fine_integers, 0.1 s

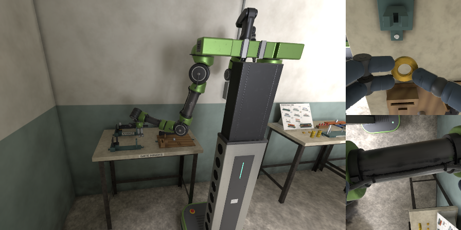R 271 -206 1545, 0 0 -100, 100 0 0, 126, tips 0 -75 146, 12 74 147, -12 74 147. L 347 571 952, 6 -14 -99, 100 -6 7, 17, tips 0 18 128, 12 -17 130, -12 -16 130. Base. Camera -857 557 1584, 92 -18 -35, -18 -98 5
27075,-20557,154487,-22212,-22211,32,12610,0,-7484,14559,1152,7361,14675,-1151,7361,14675,34750,57125,95177,21905,20423,-790,1731,0,1776,12830,1151,-1726,12986,-1152,-1604,13023,0,0,0

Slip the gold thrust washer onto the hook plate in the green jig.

27076,-20568,154484,-22215,-22214,43,12610,0,-7483,14560,1151,7361,14675,-1152,7361,14675,34397,64154,96221,21740,21324,-76,1393,0,1606,12752,1152,-1579,12967,-1151,-1381,12938,-16,20,0
